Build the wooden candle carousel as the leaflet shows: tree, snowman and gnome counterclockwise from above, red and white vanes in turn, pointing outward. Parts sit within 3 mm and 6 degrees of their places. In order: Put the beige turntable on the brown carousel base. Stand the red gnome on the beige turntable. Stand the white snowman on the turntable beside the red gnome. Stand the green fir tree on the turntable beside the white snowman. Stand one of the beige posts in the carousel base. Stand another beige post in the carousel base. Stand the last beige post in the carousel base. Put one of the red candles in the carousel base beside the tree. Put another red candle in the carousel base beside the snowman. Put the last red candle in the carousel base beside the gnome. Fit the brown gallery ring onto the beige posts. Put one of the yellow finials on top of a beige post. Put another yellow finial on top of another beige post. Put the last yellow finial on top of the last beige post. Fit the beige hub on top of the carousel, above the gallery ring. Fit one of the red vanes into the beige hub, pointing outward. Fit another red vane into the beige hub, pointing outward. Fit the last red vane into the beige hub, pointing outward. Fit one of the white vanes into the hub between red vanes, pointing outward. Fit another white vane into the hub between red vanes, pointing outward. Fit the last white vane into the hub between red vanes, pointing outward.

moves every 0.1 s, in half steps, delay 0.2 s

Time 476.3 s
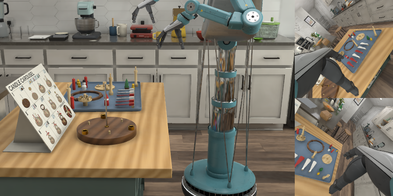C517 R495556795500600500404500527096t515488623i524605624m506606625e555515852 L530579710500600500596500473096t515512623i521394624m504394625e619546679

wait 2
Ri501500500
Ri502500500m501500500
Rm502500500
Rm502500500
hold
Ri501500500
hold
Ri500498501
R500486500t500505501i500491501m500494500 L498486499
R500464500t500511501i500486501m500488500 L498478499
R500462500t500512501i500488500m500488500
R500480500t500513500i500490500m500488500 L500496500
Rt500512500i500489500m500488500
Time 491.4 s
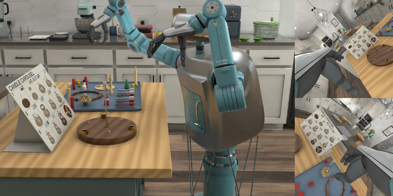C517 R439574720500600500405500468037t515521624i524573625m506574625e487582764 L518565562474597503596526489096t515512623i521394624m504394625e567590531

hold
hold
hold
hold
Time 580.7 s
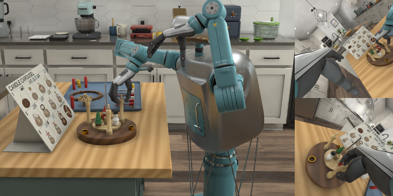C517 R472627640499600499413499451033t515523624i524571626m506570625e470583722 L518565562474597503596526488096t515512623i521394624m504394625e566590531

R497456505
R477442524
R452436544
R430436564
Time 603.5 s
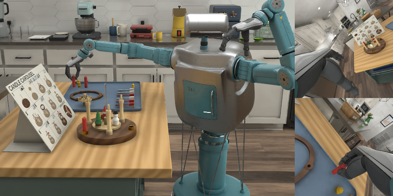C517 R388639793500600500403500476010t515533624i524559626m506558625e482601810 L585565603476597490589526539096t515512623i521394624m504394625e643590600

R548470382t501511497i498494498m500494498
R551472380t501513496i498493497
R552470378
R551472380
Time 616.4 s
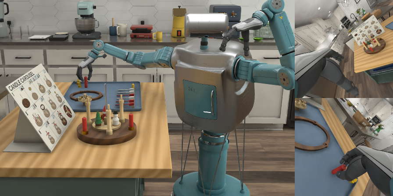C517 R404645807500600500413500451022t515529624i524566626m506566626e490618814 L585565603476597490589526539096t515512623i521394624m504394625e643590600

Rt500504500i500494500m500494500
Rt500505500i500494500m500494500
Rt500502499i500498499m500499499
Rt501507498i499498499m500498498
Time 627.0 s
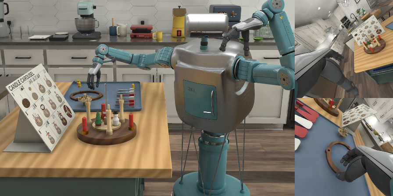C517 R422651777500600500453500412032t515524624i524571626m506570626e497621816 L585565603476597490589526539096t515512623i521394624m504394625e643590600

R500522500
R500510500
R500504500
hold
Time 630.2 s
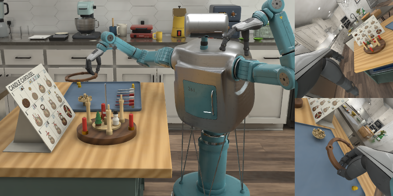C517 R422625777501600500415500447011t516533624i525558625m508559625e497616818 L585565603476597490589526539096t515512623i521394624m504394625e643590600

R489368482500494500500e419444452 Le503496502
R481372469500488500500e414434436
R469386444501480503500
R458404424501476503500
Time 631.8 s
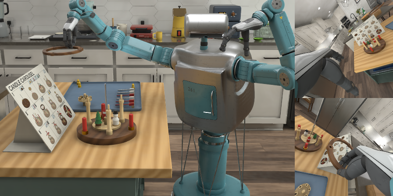C517 R410577699499600496472496404011t516533624i525558625m508559625e456578754 L585565603476597490589526539096t515512623i521394624m504394625e643590600

R582498395496468500500
R582498395496468500500
R583500393496470500500t505528489m497485493e505498446
R582506395498472499500
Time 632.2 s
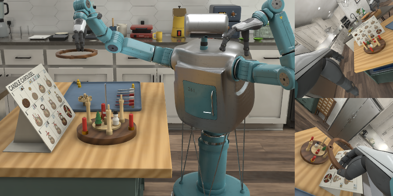C517 R427576676500600494496494400011t516533624i525558625m508559625e456579743 L585565603476597490589526539096t515512623i521394624m504394625e643590600

R580518398498474499500
R576536401498474499500
R564566419496478500500
R547592441496484500500e488558493
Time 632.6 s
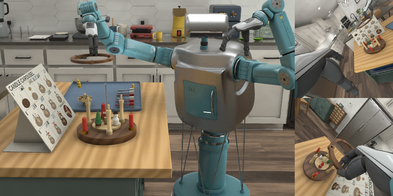C517 R443579657501600493513493401011t517532624i525559626m506558625e458579733 L585565603476597490589526539096t515512623i521394624m504394625e643590600

R523602472498492499500
R508602491
R500590500
R499572502
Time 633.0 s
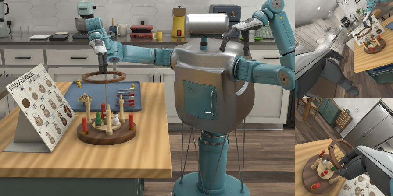C517 R451601646502600493523492403011t517532624i525559626m505558625e456593731 L585565603476597490589526539096t515512623i521394624m504394625e643590600

R499552502
R499538502
R500520500
R500506500t503528488m500487493
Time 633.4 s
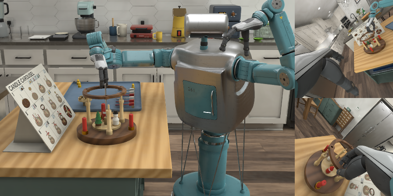C517 R451613646502600492523492403011t517532624i525559626m505558625e454600734 L585565603476597490589526539096t515512623i521394624m504394625e643590600

hold
hold
R500500500500496500500
R501502498501492503500
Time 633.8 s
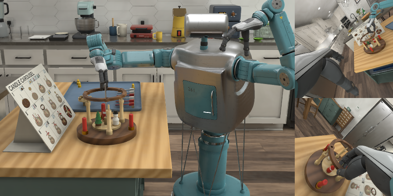C517 R451614646502600492523492403011t517532624i525559626m507558625e454601735 L585565603476597490589526539096t515512623i521394624m504394625e643590600

R501504498502492505500
R501506498
R500508500
R500510500t502528488
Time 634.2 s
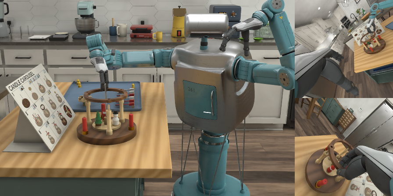C517 R451615646500600493528494404011t517532624i525559626m507558625e455601734 L585565603476597490589526539096t515512623i521394624m504394625e643590600

R500510500
R502510501
R502510501
R500510500
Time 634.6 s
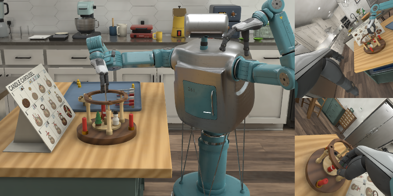C517 R451617646500600493528494404011t517532624i525559626m507559625e454602734 L585565603476597490589526539096t515512623i521394624m504394625e643590600

R500512500
R500514500
R500514500
R500510500
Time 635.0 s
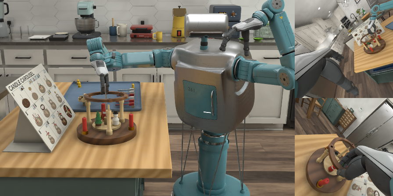C517 R452619646500600493528493404011t516532624i525558625m507558625e454603735 L585565603476597490589526539096t515512623i521394624m504394625e643590600

R499510502
R499510502
R500510500
R500512500
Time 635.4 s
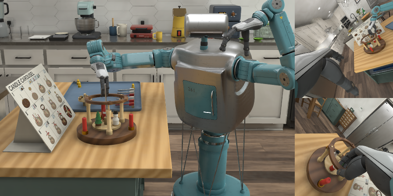C517 R452622646500600493528493404011t517532624i525558625m507558625e454605735 L585565603476597490589526539096t515512623i521394624m504394625e643590600

hold
R498504499
Rt502529488m499489495
hold
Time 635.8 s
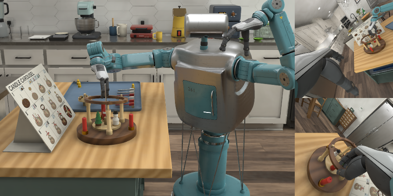C517 R452623646500600493528493404011t517531624i525558625m507557624e454606736 L585565603476597490589526539096t515512623i521394624m504394625e643590600

R500502500
R501500498505500498500
R499496497510500499500
R500494496513502498500
R500494496515502497500
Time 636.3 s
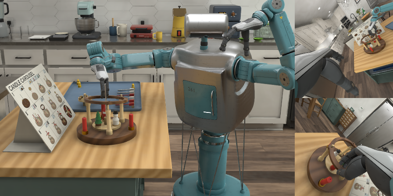C517 R452623646500600494527494404011t517531624i525558625m507557624e454605735 L585565603476597490589526539096t515512623i521394624m504394625e643590600

R499492497515502497500
R500492496515502497500
R499494497512500500500
R501504498e502490492
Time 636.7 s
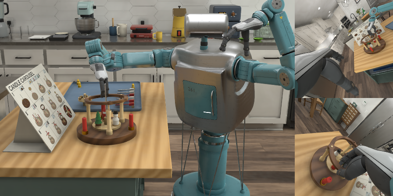C517 R452622646502600504526503404012t516531624i525557625m507557624e456602730 L585565603476597490589526539096t515512623i521394624m504394625e643590600

R500510500e500498504
R500512500
R500512500t502530488i497488496m499490496
R500512500
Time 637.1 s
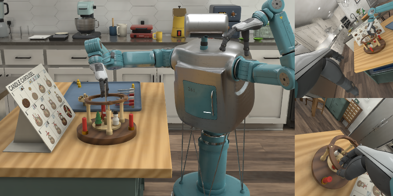C517 R452622646503600508526507404012t516530625i524557625m507557624e456600728 L585565603476597490589526539096t515512623i521394624m504394625e643590600

R500510500
hold
hold
hold
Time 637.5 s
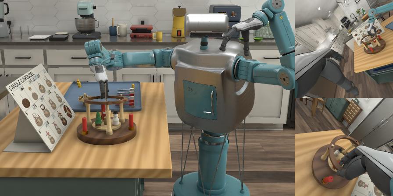C517 R452624646503600508526507404012t516530625i524557625m506556624e456601728 L585565603476597490589526539096t515512623i521394624m504394625e643590600

Rt501531487m500492497
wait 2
R500504500503500499500
R499500497507502499500
R500496496512502500500
R500494496514500499500
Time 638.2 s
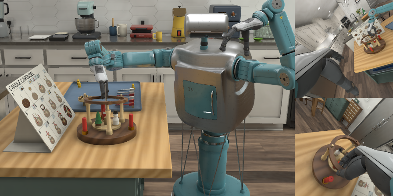C517 R452624646503599510526509404012t516530625i524557625m507556624e456601727 L585565603476597490589526539096t515512623i521394624m504394625e643590600

R500494496516500500500
R500492496516500500500
R500492496515500502500
R501500498511500501500
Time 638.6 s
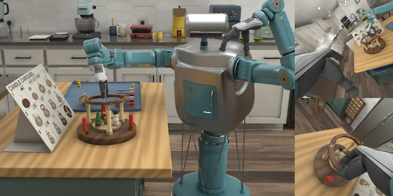C517 R452622645504598519525518405012t515530625i524556625m507557624e459597721 L585565603476597490589526539096t515512623i521394624m504394625e643590600

R500508500
R500510500t503515494i498490496m499491496
R500510500
R500508500t500492505i501500502m500500503
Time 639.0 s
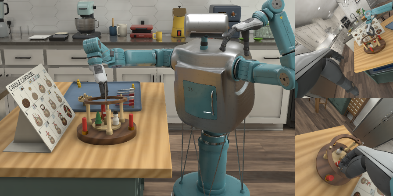C517 R452623645503597524525522406000t515547619i523552624m507553623e460596719 L585565603476597490589526539096t515512623i521394624m504394625e643590600

Rt500495504i501499501m499499502
Rt500496503
Rt500498502m500499500
R500500500t501506498i498493498m500494497
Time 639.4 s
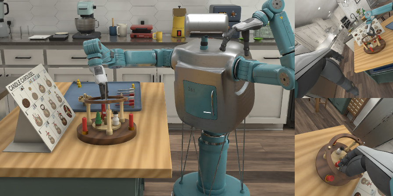C517 R452623645503597524525522406000t515545623i525552626m506552626e460596719 L585565603476597490589526539096t515512623i521394624m504394625e643590600

Rt502516493i496488496m499488494
Rt503523488i495485493m498485491
Rm498486492
Rt503521489m498488493
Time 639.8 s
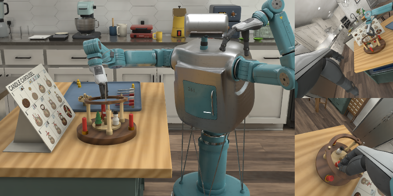C517 R452623645503597524525523406000t516546623i524551626m507550625e460596719 L585565603476597490589526539096t515512623i521394624m504394625e643590600

Rt502515491i498488495m498491495 Lt501500500i500499500
Rt501508495i500492497m498495497 Lt520488503i501493497m500496500
Rt500499499i501497499m499499500 Lt550458495i502483492m500486497
Rt500495501i501500500m501502501 Lt558429477i504469479m500466488
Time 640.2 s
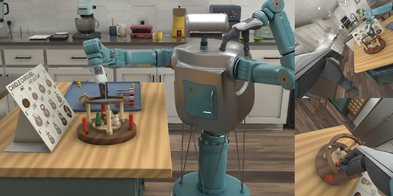C517 R452623645503597524525522406000t515547621i523551625m504549624e460596719 L585565603476597490589526539096t516512623i521394624m504394625e643590600

Lt533412458i504471478m500466485
Rt499497501 Lt493423456m500473483
Lt477453473m500486488
Lt483481489i501496495
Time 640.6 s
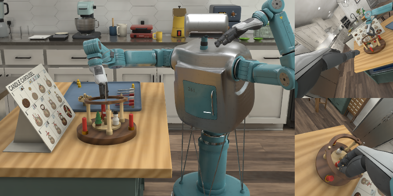C517 R452623645503597524525522406000t515544622i525551625m505550625e460596719 L585565603476597490589526539043t577418586i525364605m504355610e643590600

Ri499499500 Lt495499501i497509508m500508506
Lt496514510i491538522m499552522
Lt488528513i492570522m501594501
Lt476540507i495570512m502590467
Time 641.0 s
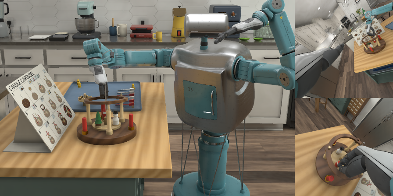C517 R452623645503597524525522406000t515544622i525551626m505550625e460596719 L585565603476597490589526539017t558403581i521376615m504366617e643590600

Lt469541495i500551499m502551451
Rm501500500 Li501524496
Lt488514494i500508498
Rt499498501 Lt494504497i500503499m501501496
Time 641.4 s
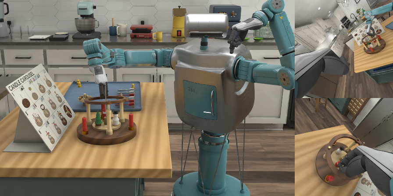C517 R452623645503597524525522406000t515544622i525551626m505550625e460596719 L585565603476597490589526539000t529449585i517448626m506456579e643590600

R499496502i499498499 L496502500t498502498
R498476503 L478510499502498501500t498502499e506504501
R499456506 L455520495505498503500i500502500m500500499e510502503
R500444509 L434530491509496505500t498501499e508504502
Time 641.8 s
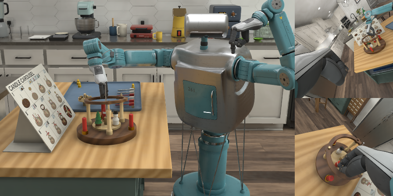C517 R452621645503597524525523406000t515543622i524551625m506551625e460595719 L583566603476597490588526539000t523454581i517451625m507457575e643590601

R499446511 L417540488511496509500t499501499e491516495
R497456510 L400546485515494511500e470524488
R498470508 L391550485518492512500
R500484504 L387552485519490515500
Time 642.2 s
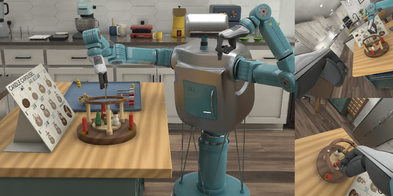C517 R451610647503597524525522406000t515543622i524551625m506550625e461589718 L566574601472596498586526544000t521456580i517453624m506457574e641593599

L387552485520490518500
L387552485520490518500
L387554485519490520500
L389554486518490521500
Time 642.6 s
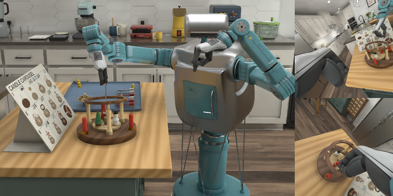C517 R451608648503597524525522406000t515543622i524551625m506550625e461588718 L544584598463592508580528553000t521456580i517453624m506457574e633598597

L389554486518488521500
L389554486518488521500
L387554485518490521500
L387554485517490523500
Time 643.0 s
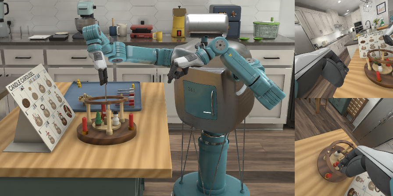C517 R451608648503597524525522406000t515543622i524551625m506550625e461588718 L520595595449585516571531563000t521456580i517453624m506457574e620608596

L387556485515488522500
Ri499498500 L389554486513488521500
L388554488512490520500
L394556493510492519500
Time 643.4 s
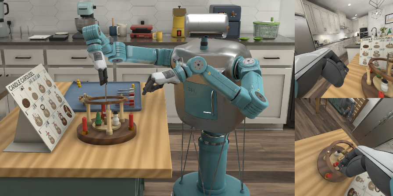C517 R451608648503597524525522406000t515543622i524551626m506550625e461588718 L493607591434572522561533572000t521456580i517453624m506457574e601621601

L402558503507492516500e435532539
L419556514505494512500e445528538
L437554527502496508500e456530537
L456548530502496505500e469528531
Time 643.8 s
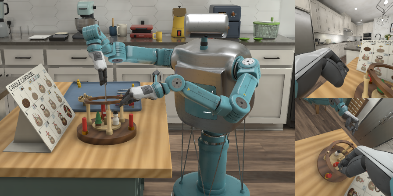C517 R451608648503597524525522406000t515543622i524550626m506550625e461588718 L474618591427564523554534577000t521456580i517453624m506457574e590626606

L468538528
L480528523
L488520518
hold
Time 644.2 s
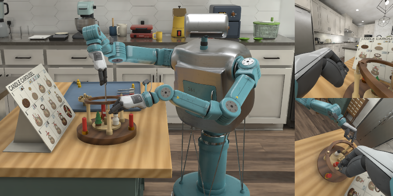C517 R451608648503597524525522406000t515542623i524550626m506550625e461588718 L464628598424561523552535578000t521456580i517453624m506457574e582632614

hold
L500500500
hold
Rt499500500 L497500501
Rm500499500 L496498500
L493498501
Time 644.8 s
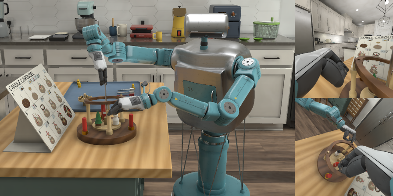C517 R451608648503597524525522406000t515542623i524550626m506550625e461588718 L464629599424561522552536578000t521456580i517453624m506457574e581633615

L495498502
L498500503
L502498505
L501500507
